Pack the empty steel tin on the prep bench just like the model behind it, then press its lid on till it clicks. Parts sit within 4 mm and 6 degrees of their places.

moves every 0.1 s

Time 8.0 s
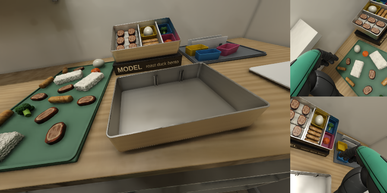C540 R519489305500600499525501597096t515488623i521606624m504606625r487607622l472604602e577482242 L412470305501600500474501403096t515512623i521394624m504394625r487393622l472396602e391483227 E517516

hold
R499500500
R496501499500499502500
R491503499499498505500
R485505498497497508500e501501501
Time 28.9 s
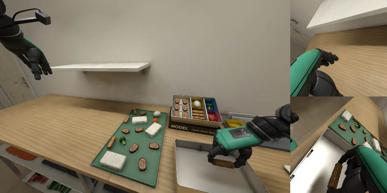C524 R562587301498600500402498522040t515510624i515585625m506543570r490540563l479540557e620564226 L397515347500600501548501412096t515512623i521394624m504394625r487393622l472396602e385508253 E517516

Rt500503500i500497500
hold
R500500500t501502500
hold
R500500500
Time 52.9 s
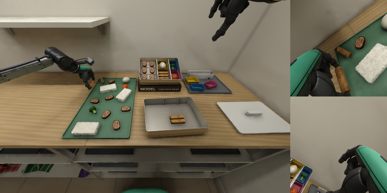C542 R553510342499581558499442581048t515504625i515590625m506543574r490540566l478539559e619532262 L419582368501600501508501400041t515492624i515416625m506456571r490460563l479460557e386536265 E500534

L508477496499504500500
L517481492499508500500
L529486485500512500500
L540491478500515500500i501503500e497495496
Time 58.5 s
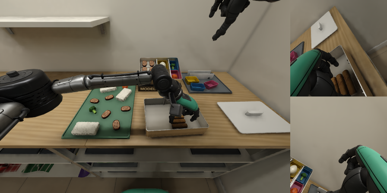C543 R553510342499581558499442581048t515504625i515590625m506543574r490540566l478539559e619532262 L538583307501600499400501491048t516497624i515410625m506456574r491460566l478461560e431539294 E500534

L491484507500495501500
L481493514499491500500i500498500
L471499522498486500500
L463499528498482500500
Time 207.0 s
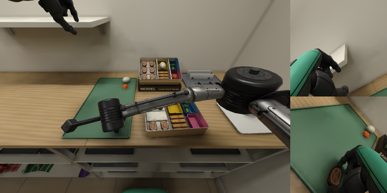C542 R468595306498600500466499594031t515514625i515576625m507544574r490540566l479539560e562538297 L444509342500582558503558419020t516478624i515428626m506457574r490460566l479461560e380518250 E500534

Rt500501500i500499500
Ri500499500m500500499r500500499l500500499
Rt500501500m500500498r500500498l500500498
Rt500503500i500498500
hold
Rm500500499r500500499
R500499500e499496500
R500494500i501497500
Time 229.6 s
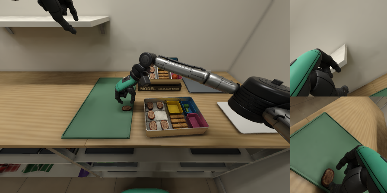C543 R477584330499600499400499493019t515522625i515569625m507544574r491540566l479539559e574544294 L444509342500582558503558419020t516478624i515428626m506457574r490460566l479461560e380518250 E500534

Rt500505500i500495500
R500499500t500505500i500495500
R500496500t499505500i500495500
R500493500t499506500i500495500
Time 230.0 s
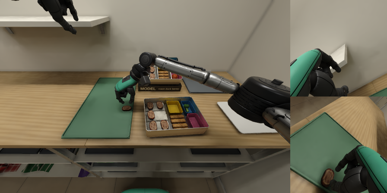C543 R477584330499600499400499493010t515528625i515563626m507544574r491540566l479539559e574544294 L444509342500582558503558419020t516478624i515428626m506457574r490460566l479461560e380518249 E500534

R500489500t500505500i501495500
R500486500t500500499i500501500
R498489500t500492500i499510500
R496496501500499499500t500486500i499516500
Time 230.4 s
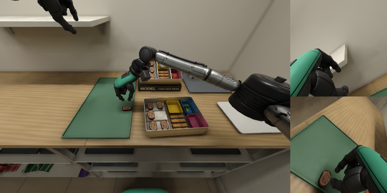C543 R477579330499600499400499493008t515530624i516562626m507544575r491540566l479539559e574542294 L444509342500582558503558419020t516478624i515428626m506457574r490460566l479461560e380518250 E500534

Rt500483500i499519500
R498501500t500483500i500517500
R500500500
hold
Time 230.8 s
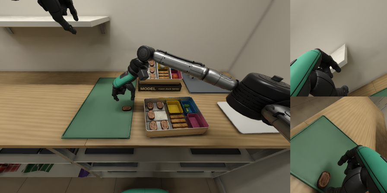C543 R476579330500600499400499492038t515510625i515583626m507544575r491540566l479539559e572542295 L444509342500582558503558419020t516478624i515428626m506457574r490460566l479461560e380518249 E500534

hold
hold
hold
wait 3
R502506499499501501500
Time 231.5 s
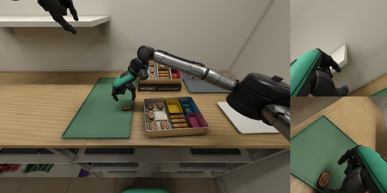C543 R476579330499600499400499492041t515508625i515585626m507544575r491540566l479539559e572542295 L444509342500582558503558419020t516478624i515428626m506457574r490460566l479461560e380518250 E500534

R503513499499501502500
R503519499
R502522499500500501500
R500524499
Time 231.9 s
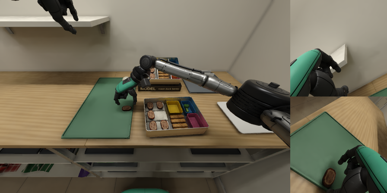C543 R477588330497600498400497493041t515508625i515585626m507544575r491540566l479539559e574546294 L444509342500582558503558419020t516478624i515428626m506457574r490460566l479461560e380518249 E500534

R500523499
R500518500e500505499
R500513500
R500506500
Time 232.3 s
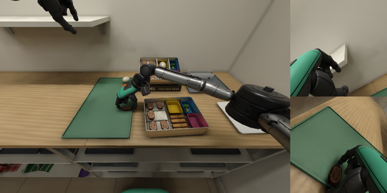C543 R477595330497600498400497493041t515508625i515585626m507544575r491540566l479539559e574549293 L444509342500582558503558419020t516478624i515428626m506457574r490460566l479461560e380518249 E500534

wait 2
Rt500503500i500498500
Rt500505500i500496500
Rt500505500
Rt500504500i500496500
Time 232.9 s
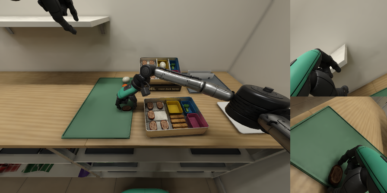C543 R477595330497600498400497493036t515512625i515583626m507544575r491540566l479539559e574550293 L444509342500582558503558419020t516478624i515428626m506457574r490460566l479461560e380518250 E500534

Rt500499500i500495500
Rt500498500
Ri500495500
Ri500495500
Ri500495500
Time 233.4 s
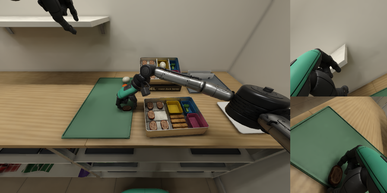C543 R477595330497600498400497493036t515510625i515579626m507544575r491540566l479539559e574550293 L444509342500582558503558419020t516478624i515428626m506457574r490460566l479461560e380518250 E500534

Ri500495500
Ri500498500
Rt501502500i501497500m500500499r499500499l500500499
Rm500500498
Rt500502500m500500497r500501498l500500498
Rt500502500i501496500
Ri500496499
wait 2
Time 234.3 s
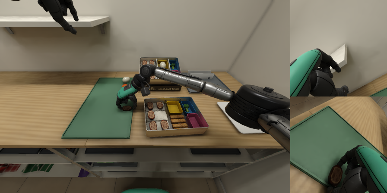C543 R477595330497600498400497493034t515512625i515578625m507544572r490541564l479539557e574550293 L444509342500582558503558419020t516478624i515428626m506457574r490460566l479461560e380518250 E500534

R500494500
R500487500500500499500
R500478500
R500473500500500499500t500501500i501497500
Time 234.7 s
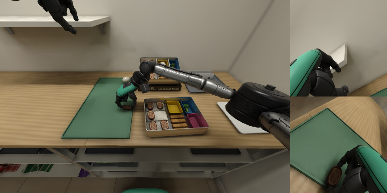C543 R477590330498600498400498493032t515513625i515575625m507544572r490541564l479539557e574548294 L444509342500582558503558419020t516478624i515428626m506457574r490460566l479461560e380518249 E500534

R500476500500500499500
Rt500502499i500498500
Rt500503500m500500503r500499502l500500502
Rt499505500i499496500
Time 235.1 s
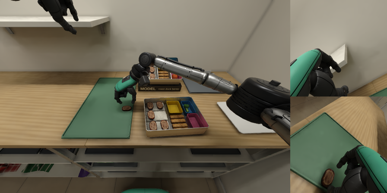C543 R477584330499600498400499493029t516515624i515573625m507544572r490541564l479539558e573545294 L444509342500582558503558419020t516478624i515428626m506457574r490460566l479461560e380518250 E500534

Rt500505500
Rt500505500i500496500
Rt500505500i500496500
Rt500504500i500496500
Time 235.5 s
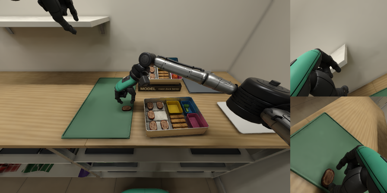C543 R477584330499600498400499493021t515521624i515569625m507544574r490540566l479539559e573545294 L444509342500582558503558419020t516478624i515428626m506457574r490460566l479461560e380518250 E500534

Rt500505500i500496500
R500497500t500505500i500496500
R500493500i500496500
R500489500t499505500i500496500
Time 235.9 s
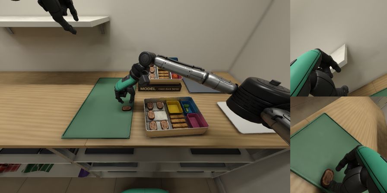C543 R477583330499600498400499493013t515526624i515564625m507544574r490540566l479539559e573545294 L444509342500582558503558419020t516478624i515428626m506457574r490460566l479461560e380518249 E500534

R500486499t499500500i500501500
R499489500t500493500i500510500
R497495501500499500500t500487500i500516500
R497499501t501483500i500519500
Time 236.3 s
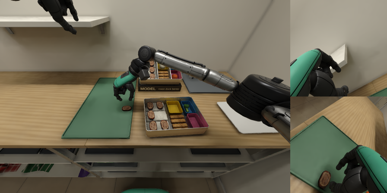C543 R476579330499600498400499493021t515521625i515571625m507544575r490540566l479539559e572543295 L444509342500582558503558419020t516478624i515428626m506457574r490460566l479461560e380518250 E500534

R498500500t500487500i500514500
hold
hold
hold
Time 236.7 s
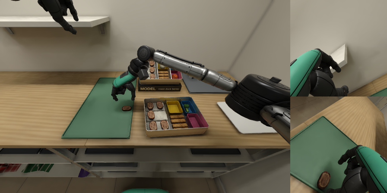C543 R476579330499600498400499492041t515509625i515585625m507544575r490540566l479539559e572543295 L444509342500582558503558419020t516478624i515428626m506457574r490460566l479461560e380518250 E500534

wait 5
R503506500501500500500
R504512500501501501500
R504519499
R502523499
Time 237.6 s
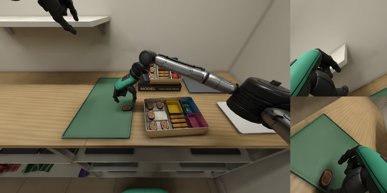C543 R477584330498600499400498493041t515509625i515585625m507544575r490540566l479539559e574545294 L444509342500582558503558419020t516478624i515428626m506457574r490460566l479461560e380518250 E500534

R500525500
R499523500
R500518500e500505499
R500513500
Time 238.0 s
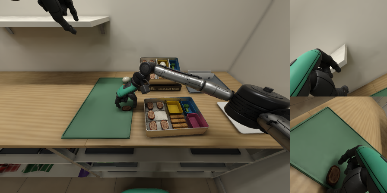C543 R477593330498600499400498493041t515509625i515585625m507544575r490540566l479539559e574550293 L444509342500582558503558419020t516478624i515428626m506457574r490460566l479461560e380518249 E500534

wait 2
R500500500
hold
Rt500504500i500497500
Rt500506500i500495500
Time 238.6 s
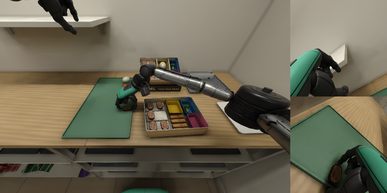C543 R477595330498600499400498493039t515510625i515585625m507544575r490540566l479539559e574550293 L444509342500582558503558419020t516478624i515428626m506457574r490460566l479461560e380518250 E500534

hold
Rt500504500i500495500
Rt500498500i500495500
Ri500495500
Ri500495500
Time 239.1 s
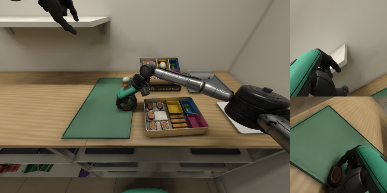C543 R477595330498600499400498493036t515511625i515579625m507544575r490540566l479539559e574550293 L444509342500582558503558419020t516478624i515428626m506457574r490460566l479461560e380518250 E500534

Ri500495500
Ri500495500
Rt500501500i500499500
Rt500502500i500498500m500500498r500501499l500500499
hold
Rt500502500i500497500m500500498r500501498l500500498
hold
Rm500500499
Rt500502500
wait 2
R501494500
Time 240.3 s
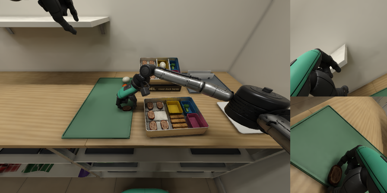C543 R477595330498600499400498493033t515513625i515579626m507544572r490541563l478539557e574550293 L444509342500582558503558419020t516478624i515428626m506457574r490460566l479461560e380518250 E500534

R501488500
R500479500
R500473499500500499500t500502500i500496500
R499476499
